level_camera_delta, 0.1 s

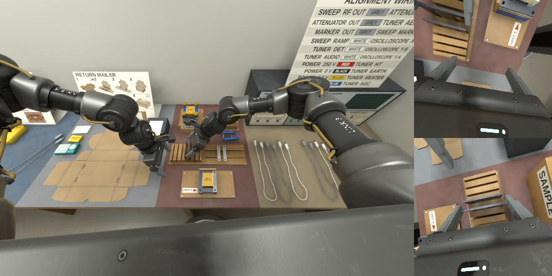R -87 580 371, -58 82 0, 0 0 100, 95. L -178 546 268, 21 98 0, 0 0 -100, 110. Base. Head -4 54. Camera 669, 0 81 59, 100 0 0

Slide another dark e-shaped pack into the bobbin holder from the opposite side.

R503467498501498500489 L500500500 B500500500
